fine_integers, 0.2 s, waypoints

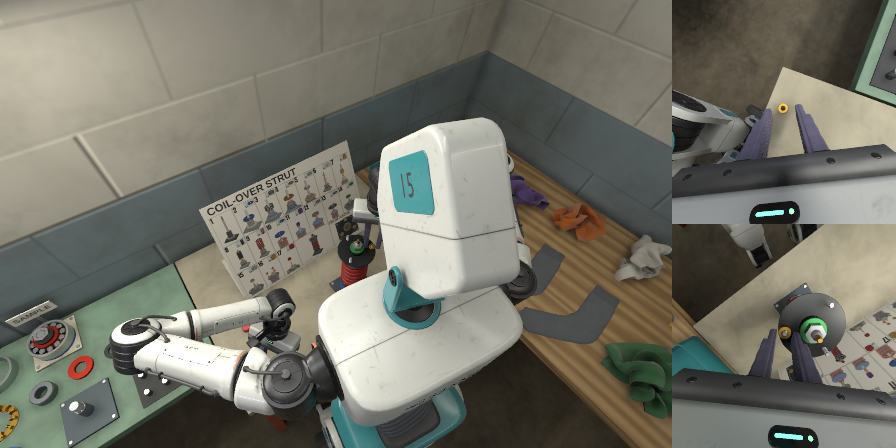R 357 -110 1026, 0 0 -100, 53 85 0, 24. L 193 285 841, -27 33 -90, 77 64 0, 38. Base. Camera -102 238 1856, 54 -27 -80, -42 -91 2
35743,-11006,102559,8569,30189,19,2441,19269,28539,84087,-11553,-24746,-2578,3814,0,0,0

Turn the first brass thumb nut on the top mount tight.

35512,-10587,102543,3695,31154,16,2447,19290,28555,84086,-11557,-24749,-2578,3814,-3,6,1
